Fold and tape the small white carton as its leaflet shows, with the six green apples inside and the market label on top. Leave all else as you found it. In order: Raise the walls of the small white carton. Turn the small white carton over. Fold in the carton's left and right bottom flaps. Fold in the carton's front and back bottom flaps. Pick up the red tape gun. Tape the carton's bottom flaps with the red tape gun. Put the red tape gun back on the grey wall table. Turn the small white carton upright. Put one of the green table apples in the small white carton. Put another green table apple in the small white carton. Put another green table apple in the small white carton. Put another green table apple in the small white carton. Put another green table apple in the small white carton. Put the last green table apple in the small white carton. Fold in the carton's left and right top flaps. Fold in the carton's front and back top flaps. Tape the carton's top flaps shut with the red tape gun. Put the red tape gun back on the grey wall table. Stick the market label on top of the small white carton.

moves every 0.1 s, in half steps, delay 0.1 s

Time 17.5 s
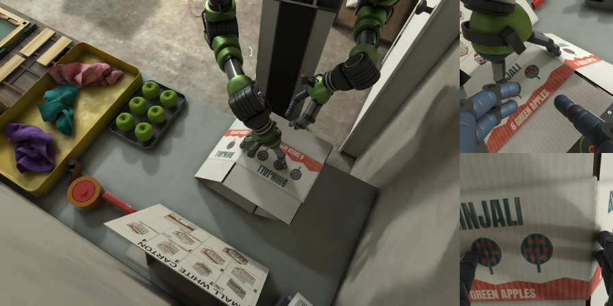C564 R523733366502600499416502554126t500424645i512575646m488575646e489692459 L543710387436565458483541589036t500527645i512473646m488473646e612677474

L468506576465548521500t500502501i500500501m500500501
L474508567460544522500t500493498i500505499m500505499
Rt500501500i500498501 L480512556456540522500t500504502i500498501m500498501
Rm500498501 L485514548452536521500i500498501m500498501
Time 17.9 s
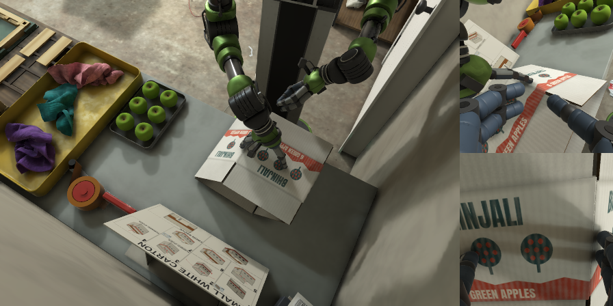C564 R523733366502600499416502554126t500424645i512575646m488575647e489692459 L536710401418547468502559581024t500520644i512479646m488479646e622670481

L490518539449534518500t500505502
Rm500497501 L493524531446530515500
L499530527445528510500
Rm500497500 L503534522442526507500
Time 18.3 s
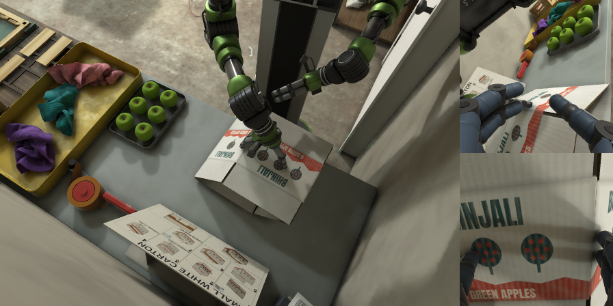C564 R523733366502600499416502554126t500425645i512575646m488575647e489692459 L534713409407528475509581558029t500524646i512477646m488477647e630665483

L508536520441524504500
L510538519442524502500
Rt500501501m500497501 L513538517447522500500
L514536515455518496500
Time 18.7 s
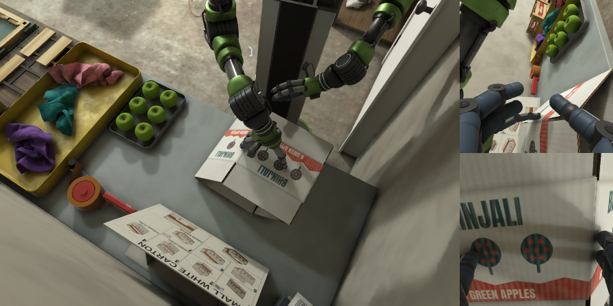C564 R523733366502600499416502554126t500424645i512574646m488574646e489692459 L535719413403516483511596524029t500524646i512477647m488477647e635662482

L509524510469512497500
Ri500498501
Rm500497502
hold
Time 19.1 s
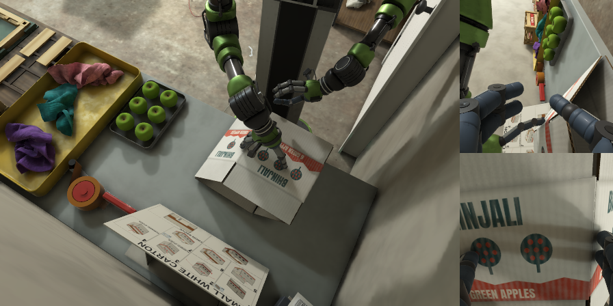C564 R523733366502600499416502554126t500424645i512574646m488574646e489692459 L536724415402513488513599502029t500524646i512477647m488477647e637662482

hold
Ri500497501
hold
Rt500502501 L498500499
hold
Ri500498501
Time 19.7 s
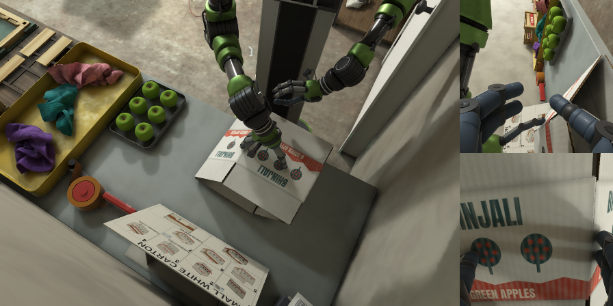C564 R523733366502600499416502554126t500424645i512574647m488574647e489692459 L536724415402514488514599502029t500524646i512477647m488477647e637662482

hold
Rm500497501
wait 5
R497500503
R481486512500500500500
R461468524
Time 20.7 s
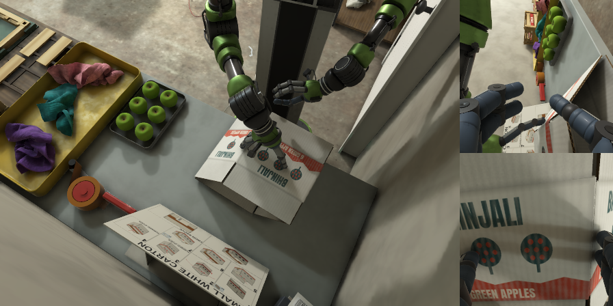C564 R523733366502600499416502554126t500425646i512574647m488574647e489692459 L536724415402514488513599502029t500524646i512477647m488477647e637662482

R437450539499500497500i500500499m500500499
R422444553497500497500t500501500i500501499m500502499
R414450556498500495500i500502499
R416456555498500495500
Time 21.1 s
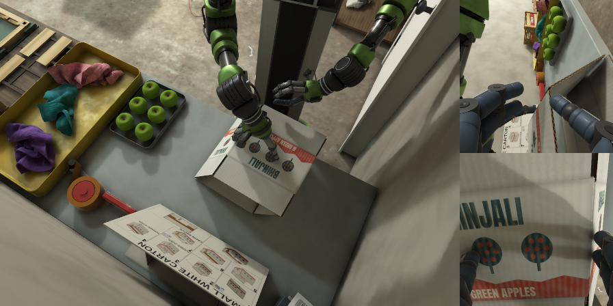C564 R516727371503600498416504554126t500425646i512572647m488572647e488692466 L536724414402514488513599502029t500524646i512477647m488477647e637662482

R429446545
R445432535t500504499i500495500m500496500
R454436526501504498500t500511499i500488500m500488500 L501500498
R458450523501508496500t500511500i500488500m500488500
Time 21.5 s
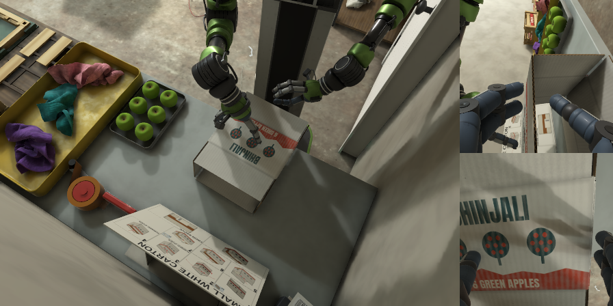C564 R501716380506600496416508554126t500427646i512572647m488572647e490691473 L536724415402514488513599502029t500524646i512477647m488477647e637662482

R454470522501514492500t500511500i500489500m500489500
R450484520502518490500t500512500i500489500m500489500
R448494522500522489500t500511500i500489500m500489500
R446498521500524489500t500511500i500489500m500489500
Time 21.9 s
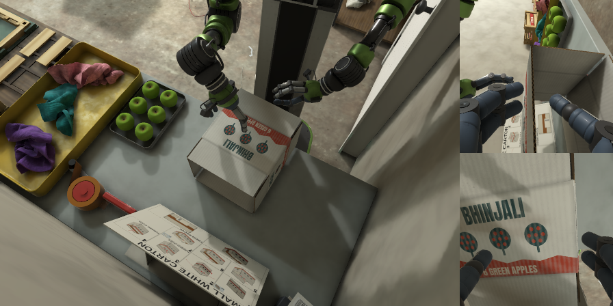C564 R493709384511599495421511560097t500442646i512557647m488557647e492691474 L536724414402514488513599502029t500524646i512477647m488477647e636662482

R446500521500526489500t500511500i500489500m500489500
R446502519500526489500t500511500i500488500m500489500
R446502519500528489500t500511500i500488500m500488500
R448502522498528489500t500512500i500488500m500488500
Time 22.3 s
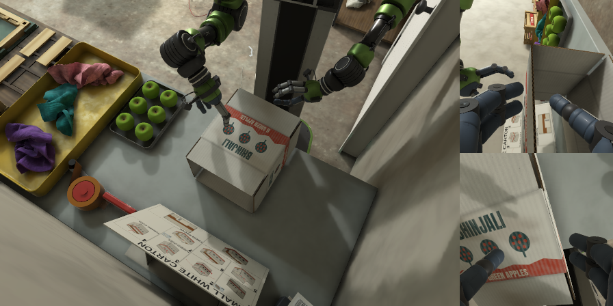C564 R484709388517598493432517571070t500456646i512543647m488543647e496690476 L536724414402514488513599502029t500524646i512477647m488477647e636662482

R448500522498528489500t500512500i500488500m500488500
R446500521497526490500t500512500i500488500m500488500
R446502519496526492500t500512500i500488500m500487500
R448502520495528492500t500505499i500496499m500496499
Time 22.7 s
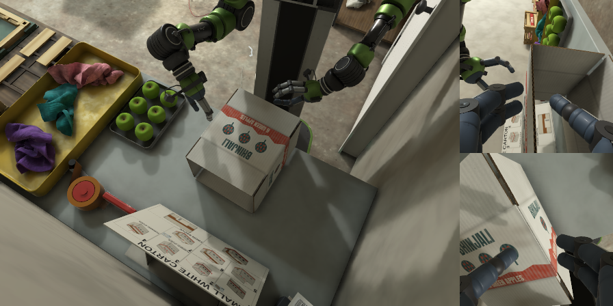C564 R475709392523597488447523581041t500471646i512529647m488529647e501690477 L536724414402514488513599502029t500524646i512477647m488477647e636662482

R448502522495528492500t500516495i500488497m500488497
R448500522494528494500t500504499i500497499m500497499
R448500522494526494500t500512496i500490497m500490497
R448500522493526495500t500495502i500502501m500502501
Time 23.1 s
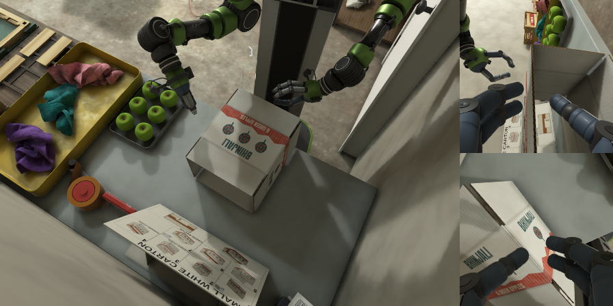C564 R465709395525595480463528588017t500484643i512518645m488518645e505689476 L536724414402514488513599502029t500524646i512477647m488477647e636662482

R448500522493526495500i500503502
R448500520493526495500m500504502
R448502520492524497500
R448500522490524498500
